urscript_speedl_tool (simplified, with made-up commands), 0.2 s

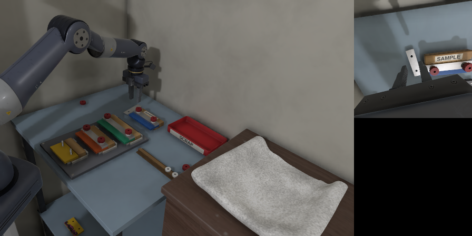R -126 591 1074, 0 100 -1, 83 0 -55, 32. Camera 652, 6 53 84, 99 -10 0

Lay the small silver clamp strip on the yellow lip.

speedl(in_tool([0.013, -0.001, 0.017, 0.00, 0.00, -0.04]), a=5)
rq_move(181)
